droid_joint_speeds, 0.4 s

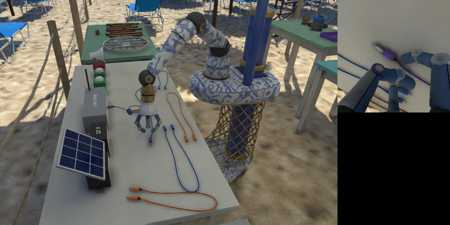R joints -43 52 -15 83 40 40 104, 533 368 33, 6 30 -95, -16 -94 -30, 32, tips 0 28 103, 19 11 132, -20 10 133. Torso joints 522. Base. Camera 656 1270 735, -20 -82 -54, -97 23 1

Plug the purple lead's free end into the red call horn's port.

[0.01, 0.02, 0.04, 0.04, 0.04, -0.06, -0.04, 0.78, 0.000, 0.000, 0.000, 0.000, 0.000, 0.000, 0.000, 0.000, 0.000, 0.000, 0.000, 0.000, 0.000]
